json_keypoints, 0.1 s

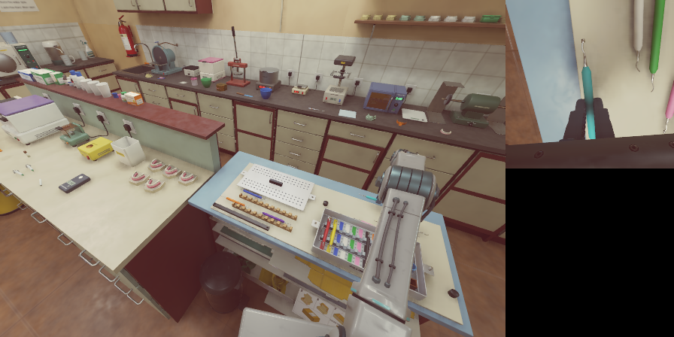R 683 -289 54, 0 0 -100, -95 31 0, 10. Base. Camera 7 165 725, 75 14 -64, 18 -98 0
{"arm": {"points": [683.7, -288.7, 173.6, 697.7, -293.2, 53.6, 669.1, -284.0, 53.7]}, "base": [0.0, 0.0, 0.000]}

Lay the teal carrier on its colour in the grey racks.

{"arm": {"points": [669.1, -286.4, 190.5, 678.1, -290.1, 70.5, 659.6, -282.3, 70.5]}}
